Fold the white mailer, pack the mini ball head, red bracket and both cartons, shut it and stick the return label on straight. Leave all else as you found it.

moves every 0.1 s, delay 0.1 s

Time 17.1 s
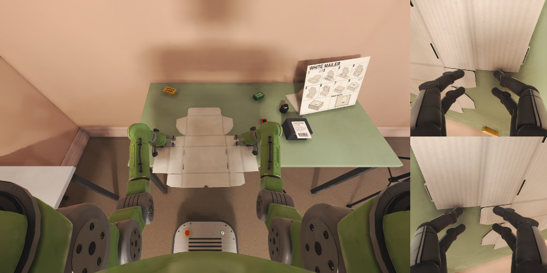C557 R550698368474591533404476490053t518465647i518534646m482534646r482466647e550638272 L443698368526591533403524509051t519533647i518466647m482466647r482534647e441639272 E500557

hold
R498485502500500500500 L502483501500502501500
R493474503498500499500 L505469499501505503500t500503500
R478478497495501496500t500500499 L514471483503516508500t500501500
R463494485491501493500 L525487461504527514500t500499500
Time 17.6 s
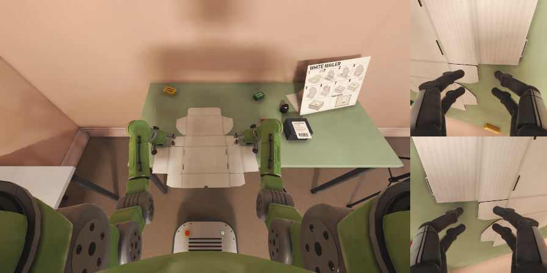C557 R547691369475592531403477491053t518465647i518534646m482534646r482466647e549637273 L444690367524591532403521514054t519536647i518466647m482466647r482534647e442638269 E500557

R453504476489501491500 L532496447506534518500
R451508474488502491500 L535501441506537520500
R449511473487502490500 L537503438506538521500
R450511475487501490500 L537503440506538520500
R455512478489501492500 L537504440505539520500
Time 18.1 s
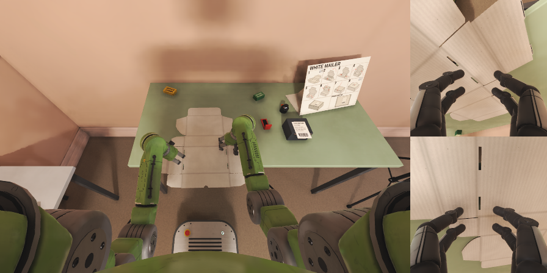C557 R520696356494599509400494498053t518465646i518534646m482534646r482466647e539635274 L463689336510594531435483574053t519535647i518466647m482466647r482534647e445641241 E500557

R464514482491501494500 L536505441505539520500
R479516489494501497500 L535506442506537519500
R492517495 L531510447507533517500
R499512498 L522522464508523512500
R501510498 L512532485508512507500
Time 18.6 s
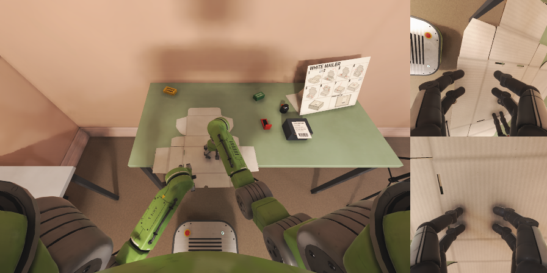C557 R510701352500600501400500500051t518465646i518533646m482533646r482465646e534634278 L478693311500592539492462592053t519535647i518466647m482466647r482534647e429638227 E500557

R501510498499500500500m500502501 L504526509506505502500
Ri500502502 L501510524
Rt500501501i500503502m500503501r500502501 L500489525499500499500
L501472521496500499500
Ri500504502 L501465522494500500500
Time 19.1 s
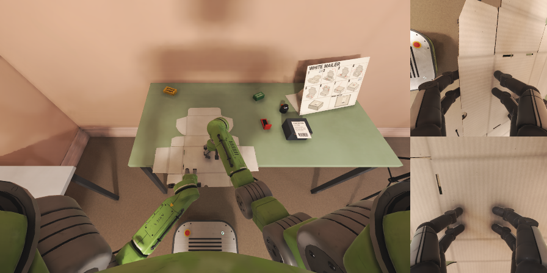C557 R510701352500600501400500500051t518465647i518533646m482533646r482465646e534634279 L479697317500591542500458591057t519535647i518462647m482462647r482534647e433640230 E500557

Rm500503501r500502501 L501466528493500500500i500504500m500504500
Ri500504502r500503501 L501474536492499500500i500506500m500506500
Ri500505502m500503501 L501483542490499500500i500507499m500507499
L501493544490500500500i500508499m500508499
Ri500505501 L500503543491500500500i500508499m500509499
